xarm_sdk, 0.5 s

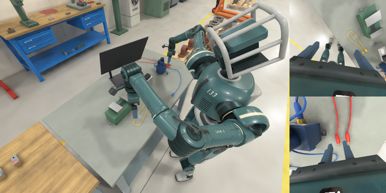R 83 -729 949, 8 9 -99, -44 -89 -11, 31. L 476 30 1236, 0 0 -100, 0 -100 0, 110. Base. Camera 474 456 1777, -8 -66 -74, -99 12 -1
right.set_servo_cartesian([82.8, -729.2, 948.7, -173.4, -1.7, -26.6])
right.set_gripper_position(243)
left.set_servo_cartesian([475.5, 30.0, 1236.4, 180.0, 0.0, 0.0])
left.set_gripper_position(850)
base.move(0.0, 0.0, 0.0)

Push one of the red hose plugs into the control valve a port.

right.set_servo_cartesian([84.5, -724.8, 913.2, -173.5, -1.6, -26.6])
